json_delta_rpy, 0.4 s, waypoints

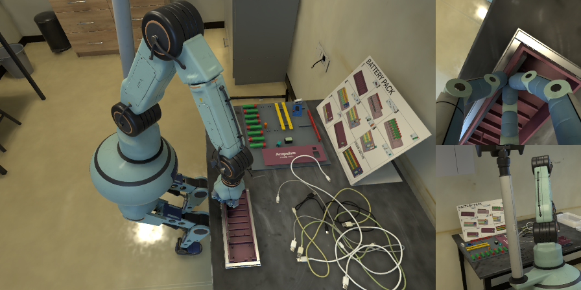R 232 -216 53, -11 9 -99, 99 1 -11, 1, tips 0 -10 147, 7 5 145, -5 5 146. Base. Camera 213 -659 880, 1 64 -77, 100 -6 -5

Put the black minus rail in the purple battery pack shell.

{"arm": {"grip": 0.14, "thumb": {"thumb_x": 0.0, "thumb_y": -11.3, "thumb_z": -0.6}, "index": {"index_x": 11.1, "index_y": 5.0, "index_z": 0.9}, "middle": {"middle_x": -12.2, "middle_y": 5.1, "middle_z": 0.3}}, "base": {"forward": 0.0, "left": 0.2, "turn_left": 0.0}}
